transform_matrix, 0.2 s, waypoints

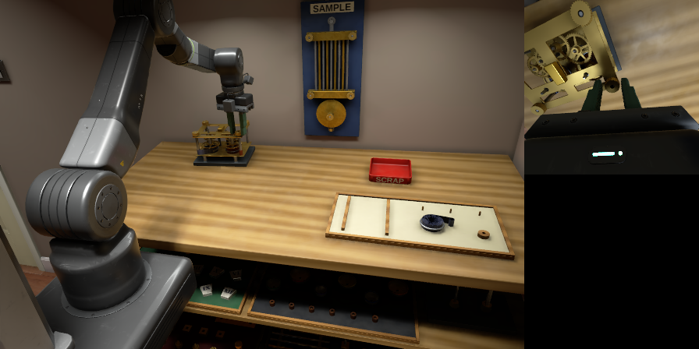R 728 -40 126, 0 0 -100, -20 -98 0, 30. Base. Camera -379 -474 592, 84 28 -47, 27 -96 -8
matrix: 0.979 -0.202 0.001 0.728 -0.202 -0.979 0.000 -0.040 0.001 0.000 -1.000 0.126; gripper: 0.030
base: 0.000 0.000 0.000

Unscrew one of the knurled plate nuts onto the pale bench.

matrix: 0.800 -0.600 -0.001 0.728 -0.600 -0.800 0.000 -0.040 -0.001 0.000 -1.000 0.125
